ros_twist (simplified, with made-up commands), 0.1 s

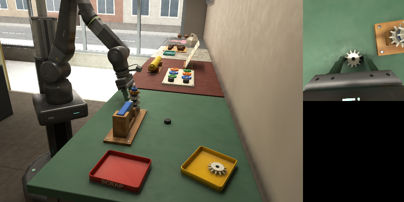R 428 270 867, 21 20 -96, 70 -71 0, 63. Base. Camera 1307 -181 1277, -77 50 -38, 53 85 4

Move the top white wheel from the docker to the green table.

twist: {linear: {x: 0.000, y: 0.000, z: 0.047}, angular: {x: 0.00, y: 0.00, z: 0.00}}
gripper: {position: 0.069}
cmd_vel: {linear: {x: 0.000, y: 0.000}, angular: {z: 0.00}}
